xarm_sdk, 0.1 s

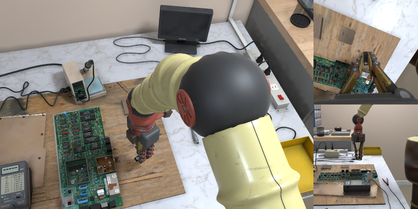R 471 -342 94, -1 -1 -100, -93 37 1, 15. Camera 241 70 1017, 25 -53 -81, -86 -50 6
arm.set_servo_cartesian([470.8, -342.4, 94.4, 179.6, -0.5, -111.9])
arm.set_gripper_position(97)

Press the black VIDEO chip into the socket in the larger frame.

arm.set_servo_cartesian([495.8, -325.0, 97.7, 180.0, -0.1, -136.0])
arm.set_gripper_position(61)
